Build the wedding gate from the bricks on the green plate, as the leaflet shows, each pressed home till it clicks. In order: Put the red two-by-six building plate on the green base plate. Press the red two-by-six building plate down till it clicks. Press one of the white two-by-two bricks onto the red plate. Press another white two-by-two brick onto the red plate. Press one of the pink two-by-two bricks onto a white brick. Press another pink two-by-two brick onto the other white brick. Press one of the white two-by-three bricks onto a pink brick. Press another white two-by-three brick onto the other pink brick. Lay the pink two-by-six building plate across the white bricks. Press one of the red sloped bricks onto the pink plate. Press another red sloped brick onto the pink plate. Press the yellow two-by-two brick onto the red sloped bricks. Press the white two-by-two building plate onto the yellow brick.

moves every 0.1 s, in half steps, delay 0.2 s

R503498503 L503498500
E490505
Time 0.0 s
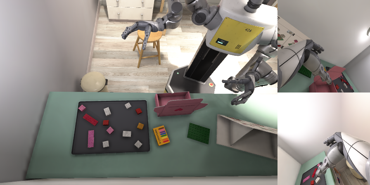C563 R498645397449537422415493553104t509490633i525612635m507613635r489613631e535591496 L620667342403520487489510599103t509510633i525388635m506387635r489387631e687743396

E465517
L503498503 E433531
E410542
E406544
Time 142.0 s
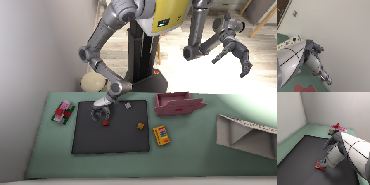C563 R454720316499584446400500501029t513519634i517581636m507547580r489543571e428691413 L597626348447520417417510555103t509510633i525388635m506387635r489387631e599702434

R509510500e521514504
Re510506502
hold
hold
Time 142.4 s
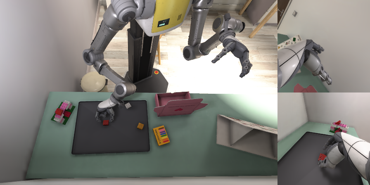C563 R459723316500585447400500501029t513519634i517581636m507547580r489543571e434695411 L597626349447520417417510555103t509510633i525388635m506387635r489387631e599702434

R501512502t500503500i499496500
R501524502t501504500i500495500
R501530502t501504500i500495500
R501526502t501504500i500494500
R499518503i500494500
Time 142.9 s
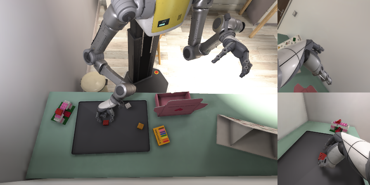C563 R459726316500585447400500500025t514521634i516579636m507547580r489543571e435696412 L597626348447520417417510555103t509510633i525388635m506387635r489387631e599702434

R501508502t501503501i500494500
R501502502t500503501i500494500
Rt501504500i500494500
Rt501507498i501493498
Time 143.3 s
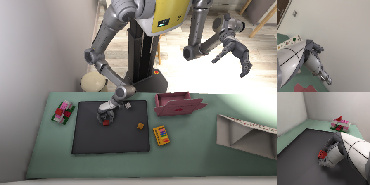C563 R459730316500585447400500500018t514525634i517572636m507547580r489543571e435696413 L597626348447520417417510555103t509510633i525388635m506387635r489387631e599702434

Rt502520494i503480493m500500497r500501498
Rt503532489i505469487r500500497
Rt504535487i506467485m500500496r500500497
R499492503t504535487i505466485m500500497r500500497
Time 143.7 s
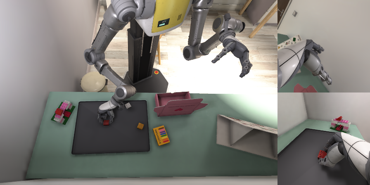C563 R459731315500585447400500500016t515527634i517569636m507547580r489543571e435696413 L597626348447520417417510555103t509510633i525388635m506387635r489387631e599702434

R499480503t504535487m500500497r500500497e492494492
R488466507t504535487m500500497r500500497e483490497
R473452512t504535487i506466484m500500497r500501497e475484507
R449450523498502501500t504535487m500500497r500501497e461474526
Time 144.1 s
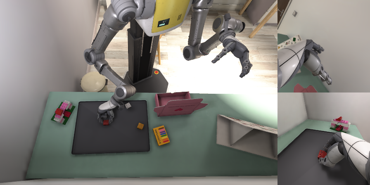C563 R458729316500585447400500500014t515528634i517569636m507547575r489544567e435696413 L597626348447520417417510555103t509510633i525388635m506387635r489387631e599702434

R424458531496502500500t504535487m500500497r500501497e449462547
R407470537496504500500t504535487m500500497r500501497e444456562
R400480540496508500500t504535487m500500497e450456566
R399482538496514502500t504535487m500501498r500501499e460460559
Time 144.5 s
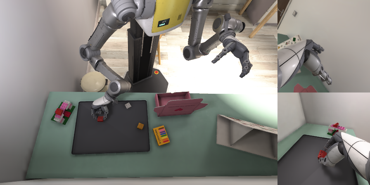C563 R449720319500584446400500501014t515528634i516569635m507547572r489545563e427690418 L597626348447520418417510555103t509510633i525388635m506387635r489387631e599702434

R400480535496520502500t504535487m500501498r500501499e473470547
R403474532498524501500t504535487m500501499e482476534
R404470529500528500500t504535487e486480522
R405466527502528499500t504535487e484480514
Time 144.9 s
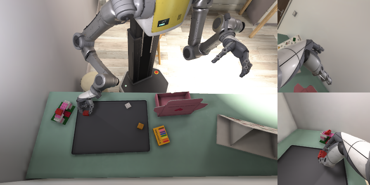C563 R428717326495583444400501510015t515528634i516569635m507548568r489546561e419682430 L597626349447520417417510555103t509510633i525388635m506387635r489387631e599702434

R406468524503524501500t504535487e483480510
R415476520504520500500t503535487e484480507
R429488518504516500500t503535487e488484507
R451500513502510499500t503535487e493492505
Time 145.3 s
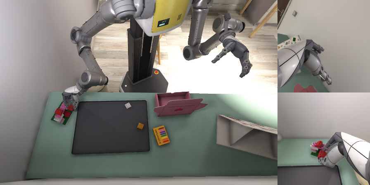C563 R407711332486583447404501527015t515528634i516569635m507548568r489546560e415678435 L597626348447520418417510555103t509510633i525388635m506387635r489387631e599702434

R473512508500506500500t503535487e500500504
R489512505t503535487
Rt503535487
Rt503535487
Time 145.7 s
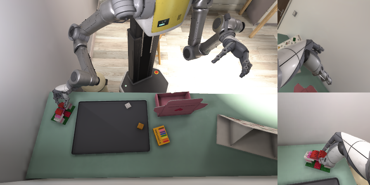C563 R396711334483584449406502535015t515528634i516569635m507548568r489546560e413675436 L597626348447520418417510555103t509510633i525388635m506387635r489387631e599702434

Rt503535487
Rt503535487
R499500498501500502500t503535487
R498500495500498504500t503535487
R497502493500498504500t503535487
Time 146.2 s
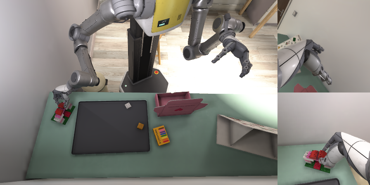C563 R396712334482584449406501535015t515528634i516569635m507548568r489546560e414676437 L597626348447520417417510555103t509510633i525388635m506387635r489387631e599702434

R498504496t503535487
R500504500t503535487
R501504502t503535487
R501504502t503535487
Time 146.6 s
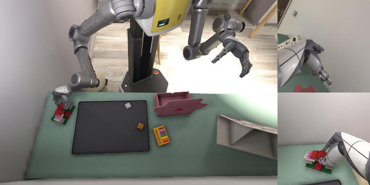C563 R395712333481584449406499534015t515528634i516569635m507548568r489546560e414676435 L597626348447520417417510555103t509510633i525388635m506387635r489387631e599702434

Rt503535487
Rt503535487
Rt503535487
Rt503535487
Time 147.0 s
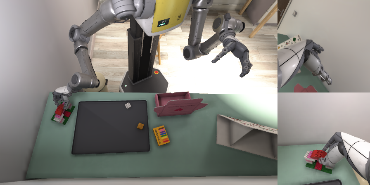C563 R395713333481584449406499534015t515528634i516569635m507548568r489546560e414676435 L597626349447520417417510555103t509510633i525388635m506387635r489387631e599702434

R501504502t503535487
R501508502t502535487
R502514504t502535487
R502518504t502535487
R501522502t502535487
R501520502t502535487
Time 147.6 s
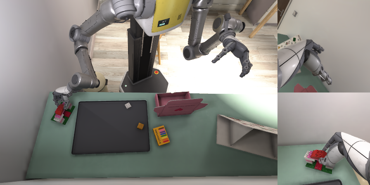C563 R395714333480584449406499534015t515528634i516569635m507548568r489546560e414676435 L597626349447520417417510555103t509510633i525388635m506387635r489387631e599702434

R499522503502500499500t504535487
Rt504535487
Rt504535487
Rt504535487
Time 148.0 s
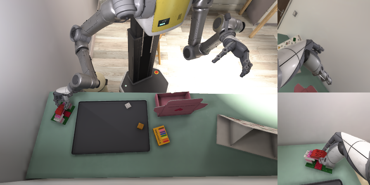C563 R395714333480583449406499534015t515528634i517569635m507548568r489546560e415677435 L598626349447520417417510555103t509510633i525388635m506387635r489387631e599702434

Rt504535487
R499514503t502518495i503482494
R499506503t500501500i500499500e495496498
R499500503t500499500i500501500
R501498502
R501494502t500500499
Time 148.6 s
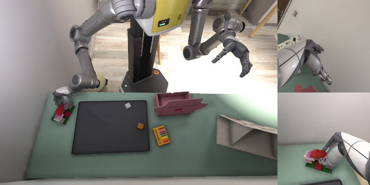C563 R395715333480584449406499534017t515526634i517570636m507548568r489546560e414677435 L597626348447520418417510555103t509510633i525388635m506387635r489387631e599702434

Ri500501500
R502488504t500497500i500505500m500500501r500500501
R503476503500496500500t499494500i500510500m500499506r500498505
R515462500500490500500t499493501i500510500r500499506
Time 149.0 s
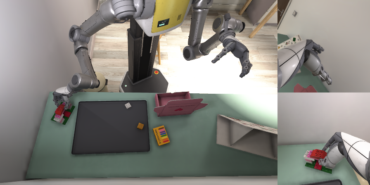C563 R395714333481584450406499534019t514525634i517572636m507548568r489546560e414676435 L597626348447520417417510555103t509510633i525388635m506387635r489387631e599702434

R533448496500482500500t500496500i500506500m499500506r500499506e481476502
R558448492500472500500t500499500m499500506r500499506e481474502
R581462486500464500500t500501500m500500506e484478498
R596480484500462500500r500499504e491488495
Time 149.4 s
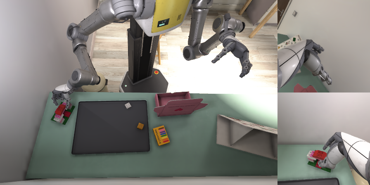C563 R400706332485584448403499526030t513519634i517582636m507548575r489545567e412674436 L597626348447520417417510555103t509510633i525388635m506387635r489387631e599702434

R602496483502460499500m500500502e493494490
R606506482501460497500e496500486
R607512481499458498500e498504481
R609516480499458498500e500506476
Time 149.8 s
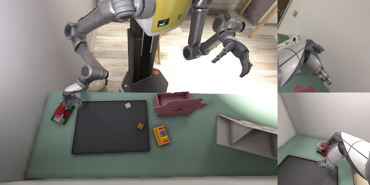C563 R420703328499585447400498499029t513520634i517582636m507547580r489543571e410671435 L597626348447520417417510555103t509510633i525388635m506387635r489387631e599702434

R609518480501458497500e504510470
R609520480501460497500e506512464
R612522481501460497500e508516459
R611522479500460500500e510516454
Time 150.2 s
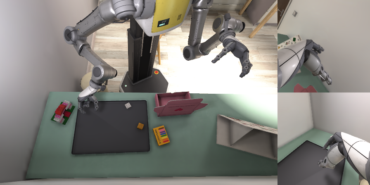C563 R442707324515585449404499471029t513520634i517582636m507547580r489543571e410672430 L597626348447520417417510555103t509510633i525388635m506387635r489387631e599702434

R611522479500460500500e513516450
R611522479499460498500e514516448
R611522479501458497500
R610520478502458499500
